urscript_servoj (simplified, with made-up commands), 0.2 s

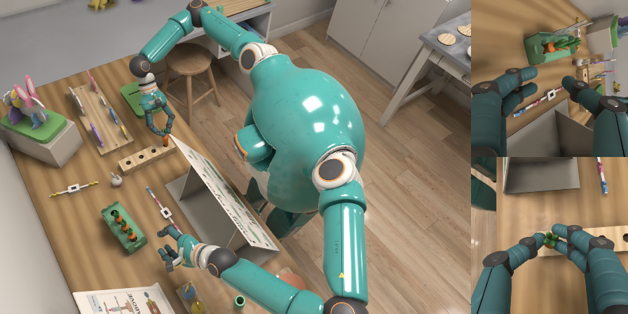R joints 39 88 -38 113 119 -67 15, 353 -271 914, -11 56 -82, 98 19 0, 7, tips 0 -13 145, 12 11 147, -12 12 147. L joints 71 82 -80 124 -123 15 0, 470 139 933, 48 -66 -58, -4 -67 74, 30, tips 0 24 146, 12 -23 146, -12 -23 146. Torso joints 473. Base. Camera 496 543 1899, -28 -51 -81, -92 38 7
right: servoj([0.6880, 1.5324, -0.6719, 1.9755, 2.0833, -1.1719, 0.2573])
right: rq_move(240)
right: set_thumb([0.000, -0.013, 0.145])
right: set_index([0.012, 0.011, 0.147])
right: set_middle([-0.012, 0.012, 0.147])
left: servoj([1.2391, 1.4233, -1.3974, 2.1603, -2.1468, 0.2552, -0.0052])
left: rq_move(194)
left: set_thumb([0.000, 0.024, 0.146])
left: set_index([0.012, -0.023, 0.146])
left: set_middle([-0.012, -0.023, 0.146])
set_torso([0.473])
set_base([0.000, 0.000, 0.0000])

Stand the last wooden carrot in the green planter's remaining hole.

right: servoj([0.7314, 1.5584, -0.6399, 1.9882, 2.1205, -1.2010, 0.3179])
right: rq_move(255)
right: set_thumb([0.000, -0.009, 0.144])
right: set_index([0.012, 0.007, 0.145])
right: set_middle([-0.012, 0.008, 0.145])
left: servoj([1.2395, 1.4230, -1.3983, 2.1595, -2.1459, 0.2548, -0.0059])
left: set_index([0.012, -0.022, 0.146])
left: set_middle([-0.012, -0.022, 0.147])
